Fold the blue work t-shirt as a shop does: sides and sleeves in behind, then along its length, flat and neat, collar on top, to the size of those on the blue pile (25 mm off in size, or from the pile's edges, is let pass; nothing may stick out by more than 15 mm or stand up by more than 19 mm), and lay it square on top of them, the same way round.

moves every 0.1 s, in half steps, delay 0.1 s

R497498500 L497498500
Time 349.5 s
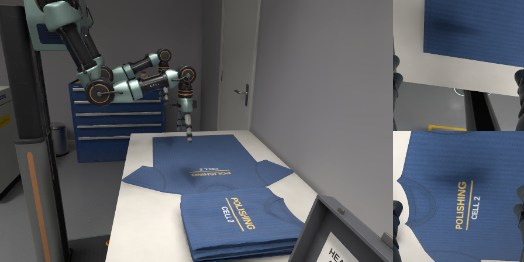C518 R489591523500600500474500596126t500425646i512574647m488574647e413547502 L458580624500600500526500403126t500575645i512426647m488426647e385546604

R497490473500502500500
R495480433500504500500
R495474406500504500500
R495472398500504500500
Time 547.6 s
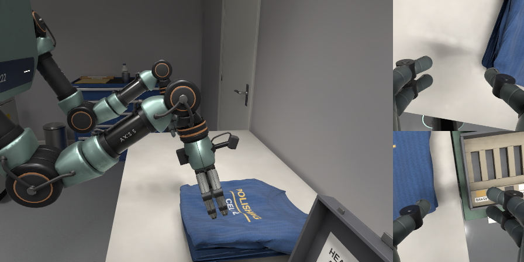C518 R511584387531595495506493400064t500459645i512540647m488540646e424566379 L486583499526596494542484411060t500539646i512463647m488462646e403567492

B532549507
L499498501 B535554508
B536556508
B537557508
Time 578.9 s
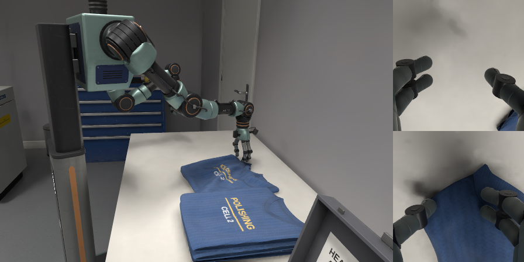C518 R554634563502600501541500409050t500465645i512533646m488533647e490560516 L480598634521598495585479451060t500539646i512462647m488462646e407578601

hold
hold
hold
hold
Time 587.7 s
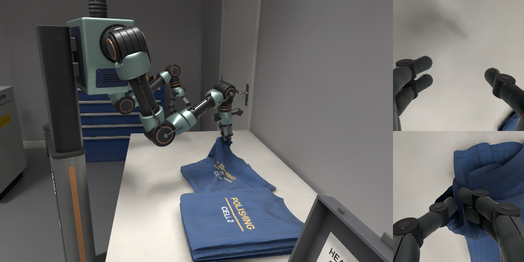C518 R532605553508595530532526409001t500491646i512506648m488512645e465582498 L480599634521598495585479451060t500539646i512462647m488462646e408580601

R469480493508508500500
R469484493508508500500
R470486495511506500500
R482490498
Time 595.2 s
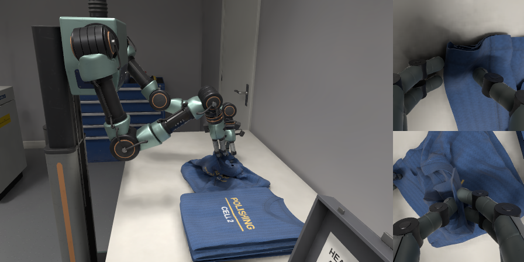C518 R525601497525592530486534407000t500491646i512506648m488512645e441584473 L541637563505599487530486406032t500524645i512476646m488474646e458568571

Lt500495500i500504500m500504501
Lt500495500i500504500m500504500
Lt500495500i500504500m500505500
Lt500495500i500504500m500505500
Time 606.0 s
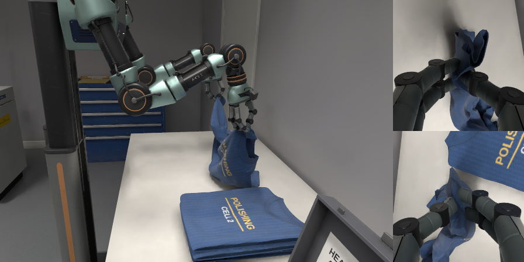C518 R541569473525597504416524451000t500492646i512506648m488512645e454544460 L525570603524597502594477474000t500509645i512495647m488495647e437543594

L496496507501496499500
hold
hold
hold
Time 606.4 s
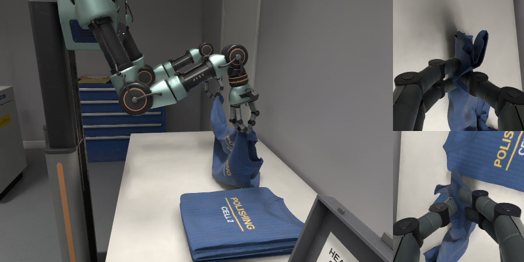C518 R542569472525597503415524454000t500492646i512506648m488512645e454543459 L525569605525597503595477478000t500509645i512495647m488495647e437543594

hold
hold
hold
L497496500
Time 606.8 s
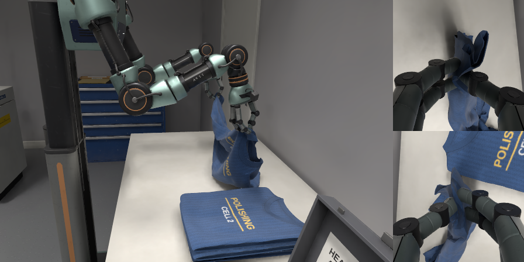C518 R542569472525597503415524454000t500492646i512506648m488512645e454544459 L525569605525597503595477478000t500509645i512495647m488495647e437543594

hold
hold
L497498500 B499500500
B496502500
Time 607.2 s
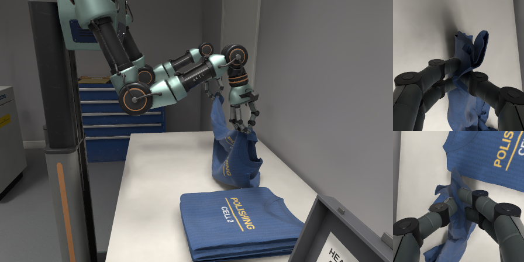C518 R542569472525597503415524454000t500492646i512506648m488512645e454544459 L525569605525597503595477478000t500509645i512495647m488495647e437543594

R497498500 B489506500
B482509500
R490494504500502500500 B475512501
B469515501
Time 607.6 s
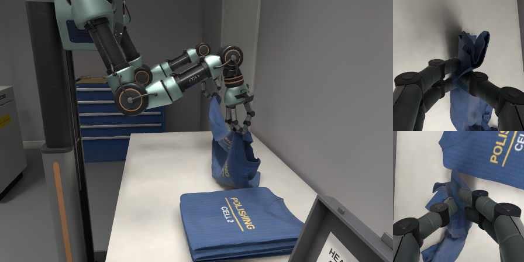C518 R535570475525597503414523454000t500492646i512506648m488512645e446544462 L517569607524597504595477478000t500509645i512495647m488495647e429543597

B463518501
B457521502
B453523502
B448526501
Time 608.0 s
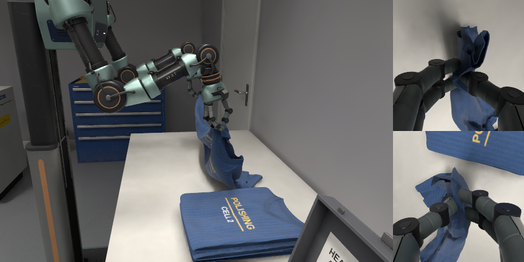C518 R518570481525597504414523454000t500492646i512506648m488512645e433544467 L500569613524597504595477478000t500509645i512495647m488495647e415543601

B445527501
B441529502
B440529502
R499498499 B436531502
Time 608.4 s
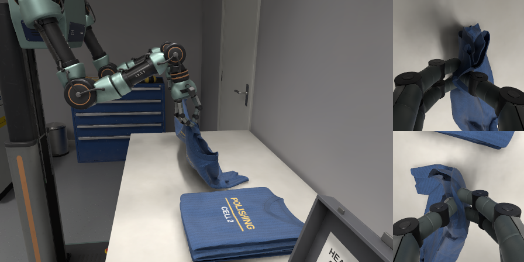C518 R492570490525597504415523454000t500492646i512506648m488512645e408544475 L474569623524597504595477478000t500509645i512495647m488495647e390543610

B437531502
B437531502
B436531502
B439530502
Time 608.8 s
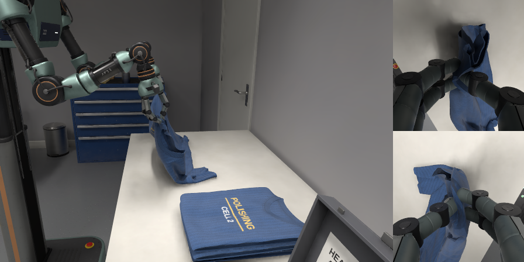C518 R463570501525597504415523453000t500492646i512506648m488512645e379543485 L443569633524597504595477479000t500509645i512495647m488495647e359543620

B439530502
B442528502
B446526502
B451524502
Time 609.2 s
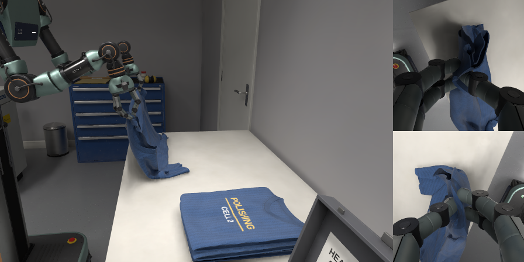C518 R435569510525597504415524453000t500492646i512506648m488512645e351543495 L415569643525597504595477480000t500509645i512495647m488495647e331543629

B455522501
B460519501
B466517501
B472514501
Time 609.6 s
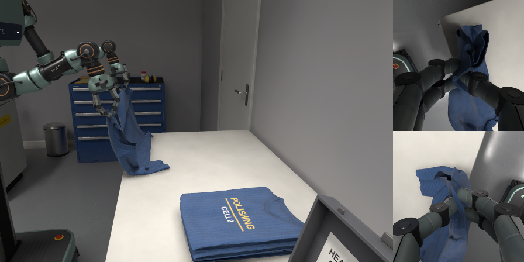C518 R415569517525597504415523452000t500492646i512506648m488512645e330543501 L395569650525597504595477480000t500509645i512495647m488495647e310543636

B478511501
B484507501
B492504500
hold
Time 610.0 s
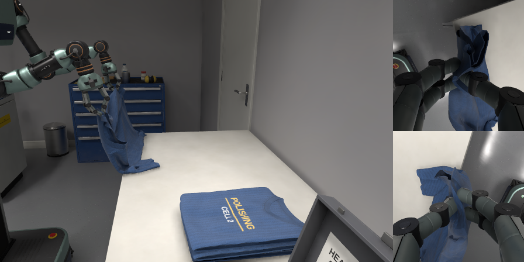C518 R405569520525597504415524452000t500492646i512506648m488512645e319543505 L384569653525597504595477480000t500509645i512495647m488495647e298543639

hold
hold
hold
hold
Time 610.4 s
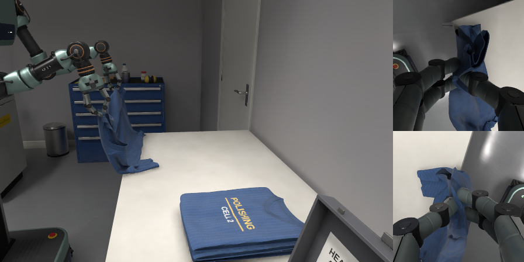C518 R407570520524597504415523452000t500492646i512506648m488512645e319543505 L386570652524597504595477480000t500509645i512495647m488495647e298543639

hold
hold
hold
hold
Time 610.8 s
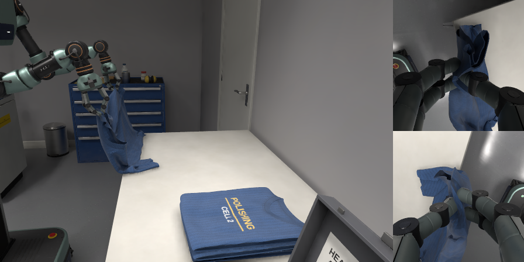C518 R406569520525597504415524452000t500492646i512506648m488512645e319543505 L385569653525597504595477480000t500509645i512495647m488495647e298543639

hold
hold
hold
hold
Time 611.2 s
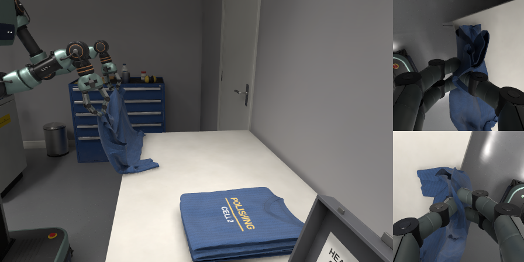C518 R406570520525597504415523452000t500492646i512506648m488512645e319543505 L385569653524597504595477480000t500509645i512495647m488495647e298543639

hold
hold
hold
hold
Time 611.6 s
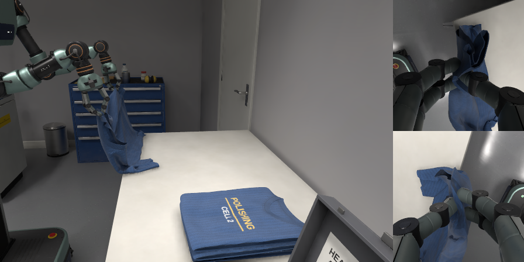C518 R406570520525597504415523452000t500492646i512506648m488512645e319543505 L385569653524597504595477480000t500509645i512495647m488495647e298543639

hold
hold
hold
hold
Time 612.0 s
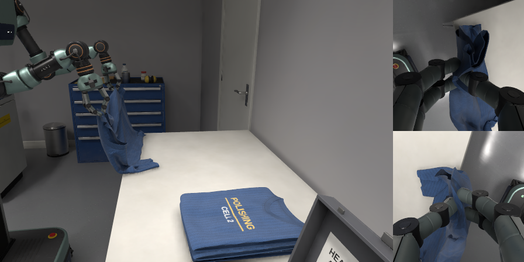C518 R406569520525597504415523452000t500492646i512506648m488512645e319543505 L385569653524597504595477480000t500509645i512495647m488495647e298543639

hold
hold
L497498500
hold
hold
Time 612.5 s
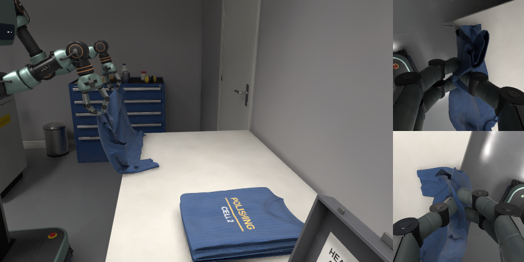C518 R406570520525597504415523452000t500492646i512506648m488512645e319543505 L385569652524597504595477480000t500509645i512495647m488495647e298543639

hold
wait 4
R503466497502500493500 L501466501502500493500
R510434493502498487500 L507434504502500487500
R512422492502498484500 L508422506502500484500
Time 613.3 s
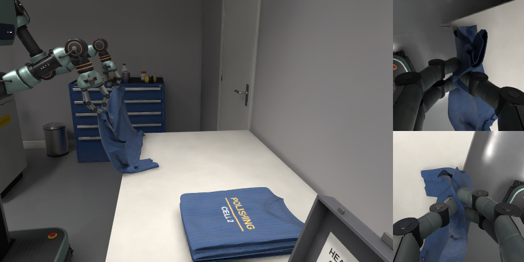C518 R407565520528596505416527452000t500492646i512506648m488512645e319543504 L386565653528596505594474480000t500509645i512495647m488495647e298543640

R513424493502498484500 L510424505502502484500
R513426493500498486500 L510428505503502486500
R514428495500498486500 L511430506503500486500
R516432496503498486500 L513432505502500484500
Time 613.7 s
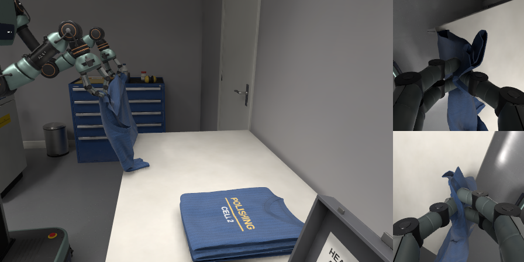C518 R411549518538592506421536451000t500492646i512506648m488512645e324541501 L389549654538592507591464478000t500509645i512495647m488495646e301541643

R514432495503498486500 L511432503502502484500
R513434496502498484500 L511434503503502486500
R513438496502500484500 L511438503503500486500
R514438498502500484500 L513438505503502486500
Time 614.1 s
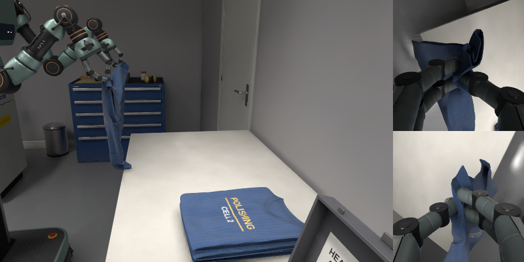C518 R415534518548587508426546451000t500492646i512506648m488512645e329538499 L392534655548587508586455477000t500509645i512495647m488495646e305538646

R514438498500498486500 L514438506503502486500
R516440499500498486500 L514440506503502486500
R516442499502498484500 L514442503505502485500
R516442499502498484500 L514442503503502483500
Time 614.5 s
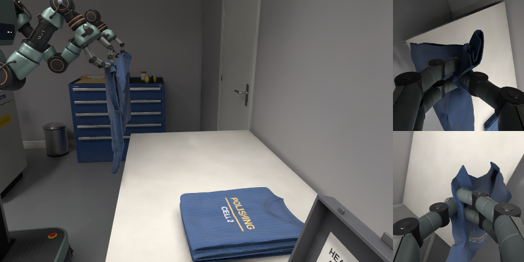C518 R419521517557581509432554450000t500492646i512506648m488511645e334534497 L396521656557582510580447474000t500509645i512495647m488495646e310535648

R516444496502498484500 L516444502502502484500
R516444499502498484500 L517446503503500486500
R514450500500498486500 L514452503503500486500
R508470500 L508468503502502490500
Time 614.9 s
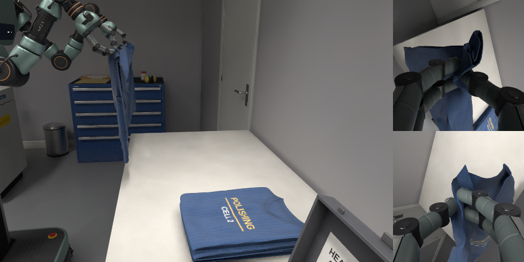C518 R423510517566574511439562450000t500492646i512506648m488511645e339530496 L400510657566574511574439472000t500509645i512495647m488495646e315531649

R501488499502500496500
R497496500 L497496500501500499500
L496498498
hold
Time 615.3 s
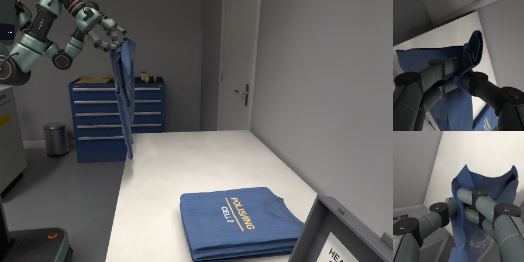C518 R424507517568572511441563450000t500492646i512506648m488511645e340529495 L401507657568572511572437471000t500509645i512495647m488495646e316530649

hold
hold
L496500501
hold
